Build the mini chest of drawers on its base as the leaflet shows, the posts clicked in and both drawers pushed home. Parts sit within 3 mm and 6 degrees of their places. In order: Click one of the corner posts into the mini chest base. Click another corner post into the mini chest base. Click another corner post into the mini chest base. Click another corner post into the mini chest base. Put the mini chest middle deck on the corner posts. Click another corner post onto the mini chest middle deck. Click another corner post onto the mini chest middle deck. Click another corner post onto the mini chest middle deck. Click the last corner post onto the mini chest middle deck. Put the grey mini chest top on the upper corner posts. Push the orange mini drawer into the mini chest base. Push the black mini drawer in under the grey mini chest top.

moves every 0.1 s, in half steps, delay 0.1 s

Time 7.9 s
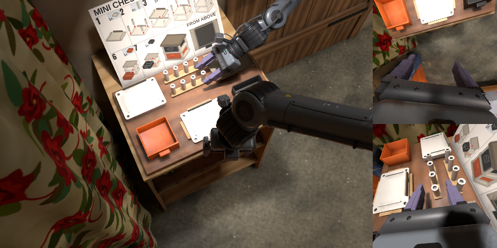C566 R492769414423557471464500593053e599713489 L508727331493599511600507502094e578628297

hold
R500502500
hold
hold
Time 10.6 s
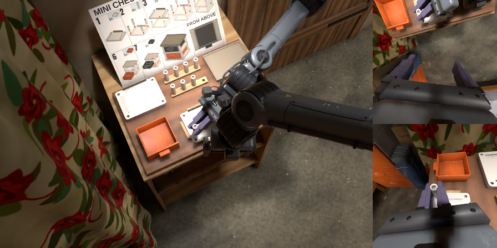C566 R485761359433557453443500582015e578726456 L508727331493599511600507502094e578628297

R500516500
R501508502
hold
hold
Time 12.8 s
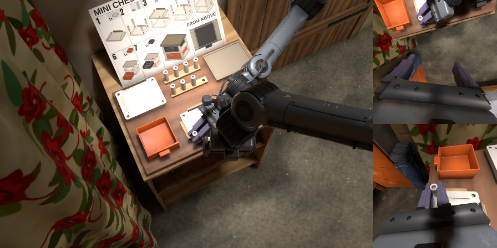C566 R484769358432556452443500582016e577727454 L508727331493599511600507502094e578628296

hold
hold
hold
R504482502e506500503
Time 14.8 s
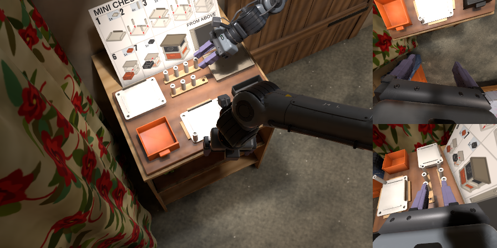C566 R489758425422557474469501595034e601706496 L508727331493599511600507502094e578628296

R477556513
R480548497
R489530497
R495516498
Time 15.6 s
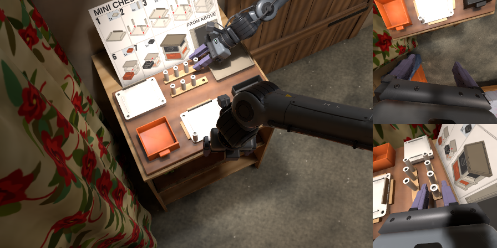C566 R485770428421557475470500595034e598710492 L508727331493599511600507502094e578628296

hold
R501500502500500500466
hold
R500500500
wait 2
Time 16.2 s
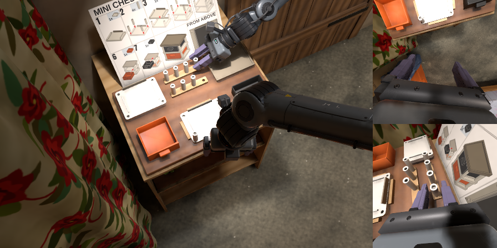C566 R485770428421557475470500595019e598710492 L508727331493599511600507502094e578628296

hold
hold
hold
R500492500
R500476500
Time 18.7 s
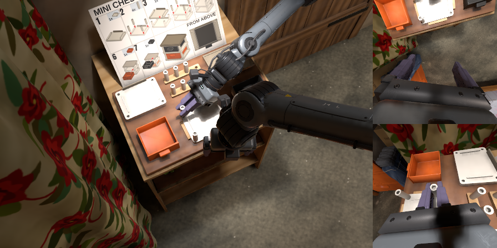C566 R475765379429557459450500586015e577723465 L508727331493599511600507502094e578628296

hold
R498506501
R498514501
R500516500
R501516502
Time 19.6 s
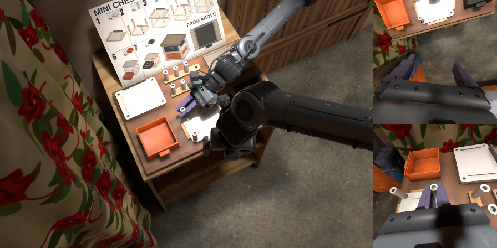C566 R474769379428556458450500586015e578723465 L508727331493599511600507502094e578628297

hold
hold
R503514501
R501504502502500496519
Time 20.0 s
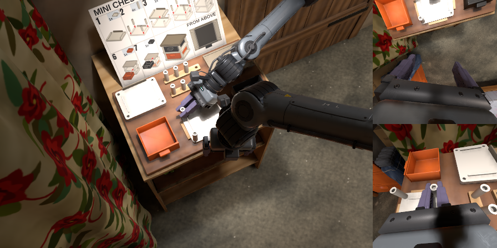C566 R474769379428556458450500586015e578723465 L508727331493599511600507502094e578628296

R501502502
hold
R500500500502500499500
hold
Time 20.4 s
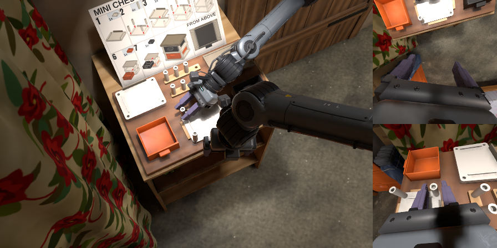C566 R474769379429557459450500586034e577723465 L508727331493599511600507502094e578628296

hold
hold
hold
R504482502e506500503
R507464505
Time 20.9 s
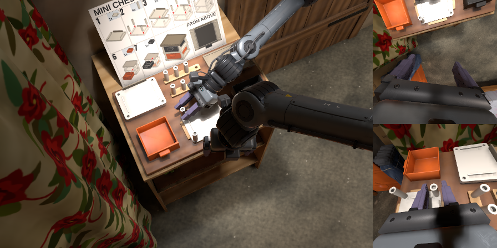C566 R474768379429557459450499586034e577723465 L508727331493599511600507502094e578628296

R514446513
R519434526500502500500
R525454552501506497500e526484545
R529484576501512497500
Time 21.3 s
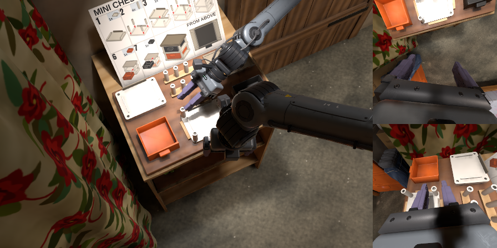C566 R478756384428557460451500587034e579721470 L508727331493599511600507502094e578628296

R534502593501514497500
R534510600501514497500
R525518589502514496500e545476548
R514528566502512496500
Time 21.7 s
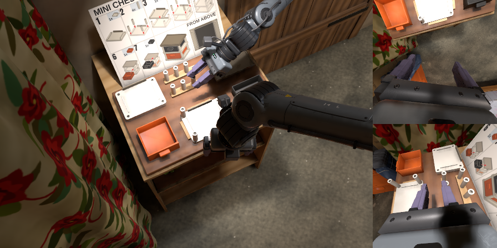C566 R486757407426560469461500592034e591714486 L508727332493599511600507502094e578628296

R498546533
R484558512500502500500
R483548498
R490530494
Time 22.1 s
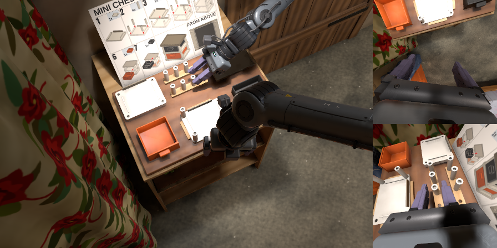C566 R484768411426560471464500593034e592715484 L508727331493599511600507502094e578628296

R495516498
R497508499
hold
hold
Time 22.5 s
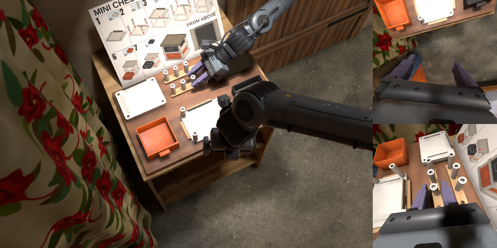C566 R483770411426561472464500593034e591716483 L508727331493599511600507502094e578628297

R500500500
hold
hold
R500500500500500500466
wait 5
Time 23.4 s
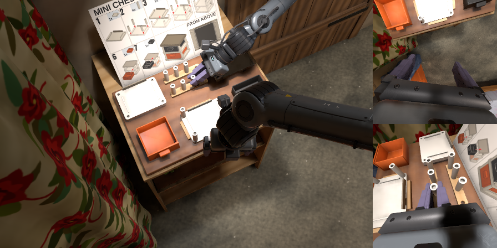C566 R483770411426561472464500593015e591716483 L508727331493599511600507502094e578628296

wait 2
R500492500
R500478500
R502462496e502496508
R507446492e503494510
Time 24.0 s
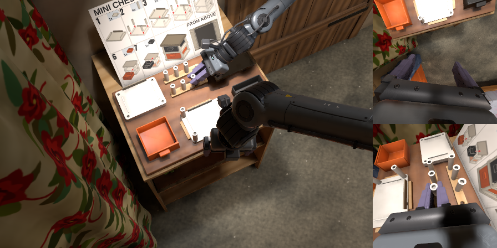C566 R483768411426560471464500593015e591716484 L508727331493599511600507502094e578628296

R520452475500496500500e504494507
R536470454500492500500
R550488435500488500500
R558498424500486500500
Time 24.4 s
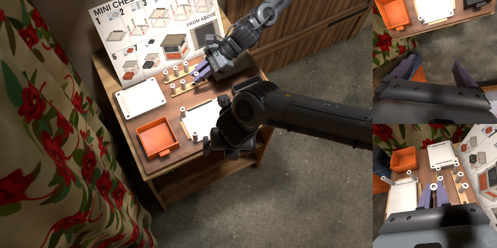C566 R489758403427561468460500592015e592715484 L508727331493599511600507502094e578628297

R560502420498486501500e514520476
R562502419498486501500e517524470
R562502419500484500500e515522469
R560502423500486500500
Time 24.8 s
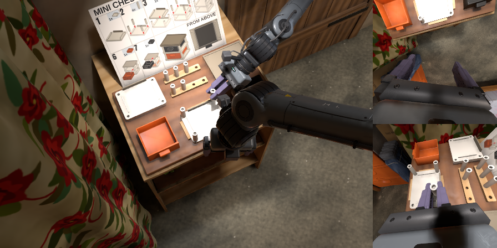C566 R501758387430560461452500587015e595719480 L508727331493599511600507502094e578628297

R552508434500488500500
R539522451500490500500
R523530471
R509526488
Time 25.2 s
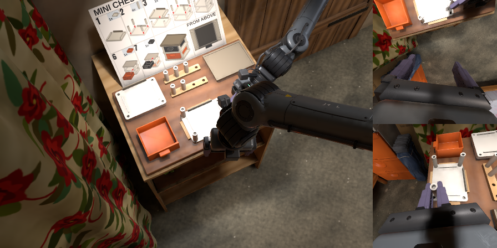C566 R513762372434560455443500582015e597723473 L508727331493599511600507502094e578628297

R503518498
R500510500500498500500
hold
hold
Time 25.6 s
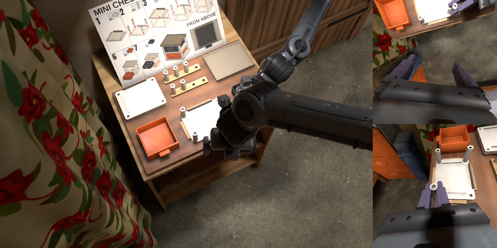C566 R514765371435560454443500582015e597724473 L508727331493599511600507502094e578628297

R500500500
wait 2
R500506500
R501512502
R501516502
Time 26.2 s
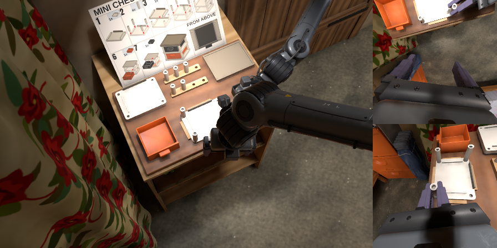C566 R514766371435560454442500582015e597724473 L508727331493599511600507502094e578628296

R500518500
R500518500
R500514500
R501520502e508506493
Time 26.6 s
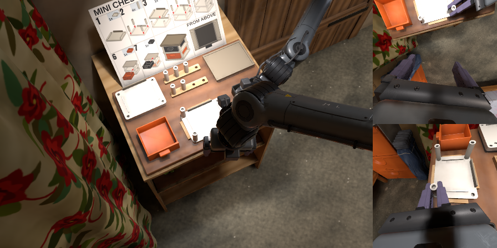C566 R514769371434560454442500582015e597724472 L508727331493599511600507502094e578628296

R501524502
R503524501
R504524502
hold
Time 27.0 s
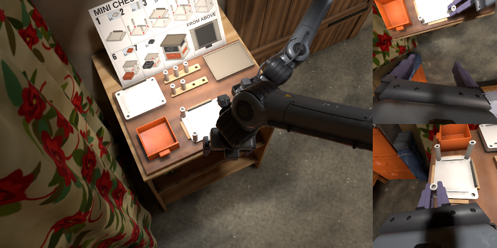C566 R513769371434558453442500582015e599724472 L508727331493599511600507502094e578628297

hold
R501514502
R501504502502502496519
R501502502
hold
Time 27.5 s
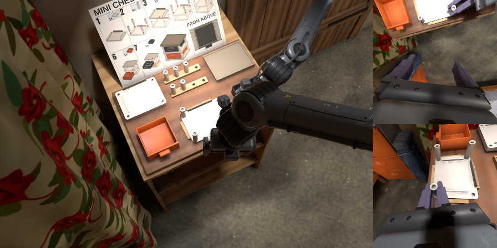C566 R513769371434559454443500582015e598724472 L508727331493599511600507502094e578628296

hold
R500500500502500499500
hold
hold
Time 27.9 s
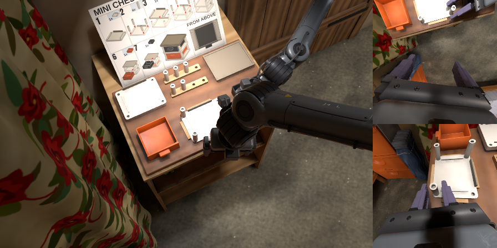C566 R514769371434560455443500582034e598724472 L508727331493599511600507502094e578628296

hold
R503484501
R505466504
R509448511
R508438518
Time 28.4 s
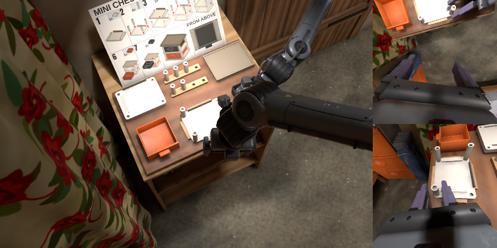C566 R514766372434560455443500582034e598724473 L508727331493599511600507502094e578628296

R490452535500504500500e501482530
R470472553500508500500e499480531
R457490570500512500500e496476537
R446500583500514500500e492472539
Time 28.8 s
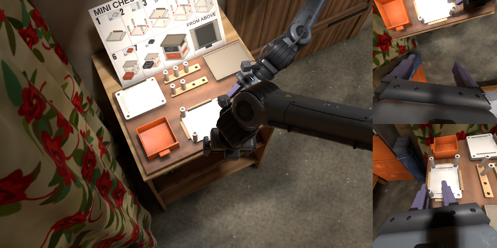C566 R511755382432560457447500585034e598718482 L508727331493599511600507502094e578628296

R442506588500516500500
R442506588500516500500
R442504588500516500500
R442504588500516500500e493476525
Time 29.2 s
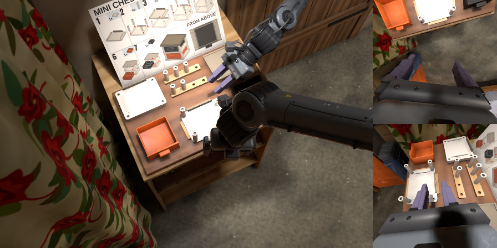C566 R500756399428560465456500590034e596713488 L508727331493599511600507502094e578628296

R444506587500514500500e495480519
R444506584500514500500e491482517
R446516572500514500500e488492507
R453530552500510500500e487504493
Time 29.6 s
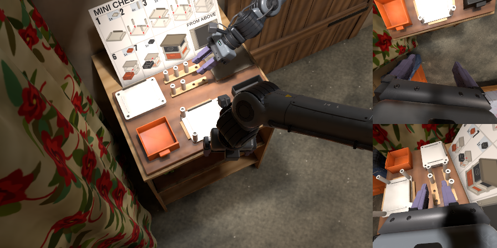C566 R487757418425560473466500594034e594708493 L508727331493599511600507502094e578628296

R464546525
R472552504500502500500
R482544496
R491528496
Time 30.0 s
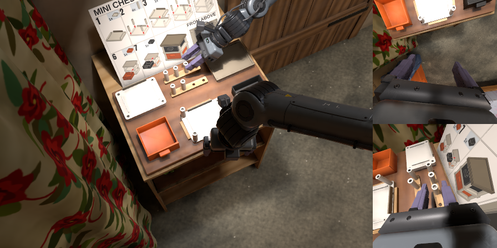C566 R478766425424560476471500596034e591711490 L508727331493599511600507502094e578628297

R495514498
R497506499
hold
hold
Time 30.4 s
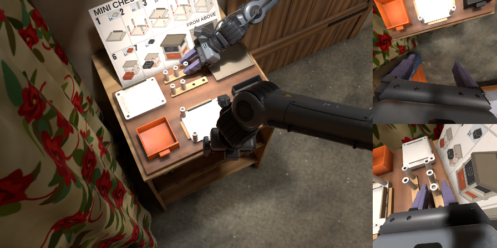C566 R476770424424560477471500596034e590712488 L508727331493599511600507502094e578628297

hold
R500500500502500499466
hold
hold
hold
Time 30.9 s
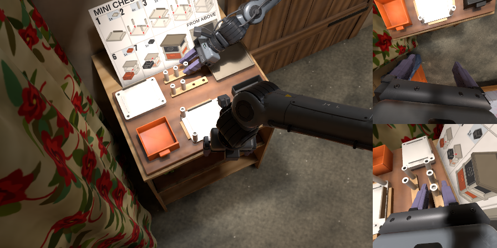C566 R476770424424561477471500596034e589712488 L508727331493599511600507502094e578628297

hold
hold
hold
hold
R500492500
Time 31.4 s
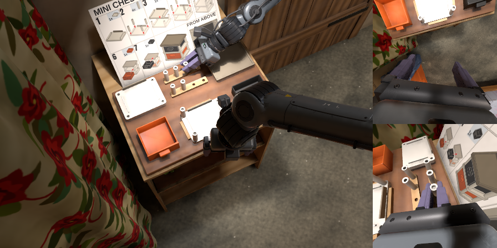C566 R476770424424561477471500596015e589712488 L508727331493599511600507502094e578628296

R500476500
R502460496
R509446488e503488514
R524450473500494500500e509492511
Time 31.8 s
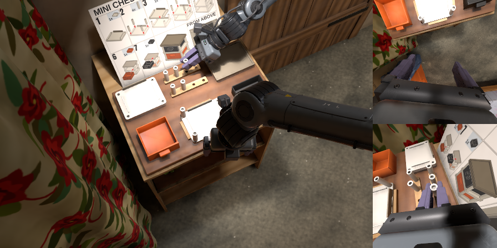C566 R477764424424561477471500596015e589711490 L508727331493599511600507502094e578628296

R543472450500488500500
R558490433500486500500
R566500421498484501500
R567502419498482501500e520516486
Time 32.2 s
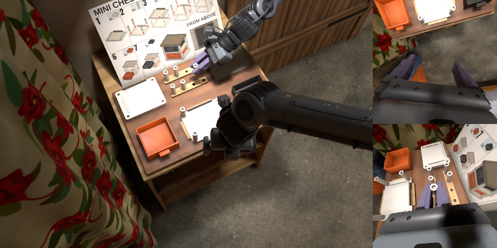C566 R489758409427560469461500592015e592711490 L508727331493599511600507502094e578628296

R568502420500482500500
R558510433500486500500
R542522449500490500500
R527528466500492500500
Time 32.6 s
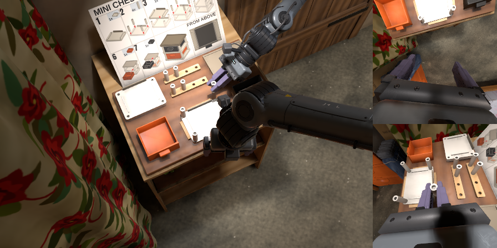C566 R502761395430560461451500587015e596715486 L508727331493599511600507502094e578628297

R513526486
R503520498
R500512500
hold
